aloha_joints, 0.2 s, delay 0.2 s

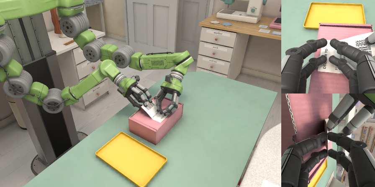R joints -49 10 25 89 -19 -89 67, 591 126 918, 91 0 -42, 42 0 91, 0, tips 18 -7 146, 18 5 146, -18 5 146, -18 -7 146. L joints 13 40 36 27 100 -129 48, 672 131 907, 8 -79 -61, -100 -6 -6, 4, tips 18 10 146, 18 -10 146, -18 -10 146, -18 10 146. Torso joints 582. Base. Camera 1064 -513 1517, -51 65 -57, 80 60 -3
[0.224, 0.690, 0.627, 0.473, 1.751, -2.258, 0.844, 0.03, 0.018, 0.010, 0.146, 0.018, -0.010, 0.146, -0.018, -0.010, 0.146, -0.018, 0.010, 0.146, -0.852, 0.172, 0.435, 1.553, -0.331, -1.550, 1.161, 0.00, 0.018, -0.007, 0.146, 0.018, 0.005, 0.146, -0.018, 0.005, 0.146, -0.018, -0.007, 0.146, 0.582, 0.000, 0.000, 0.000]

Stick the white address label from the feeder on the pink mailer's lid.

[0.223, 0.694, 0.609, 0.472, 1.737, -2.247, 0.830, 0.03, 0.018, 0.011, 0.146, 0.018, -0.010, 0.146, -0.018, -0.010, 0.146, -0.018, 0.011, 0.146, -0.853, 0.174, 0.436, 1.552, -0.330, -1.552, 1.160, 0.00, 0.018, -0.005, 0.145, 0.018, 0.002, 0.145, -0.018, 0.003, 0.145, -0.018, -0.004, 0.145, 0.581, 0.000, 0.000, 0.000]
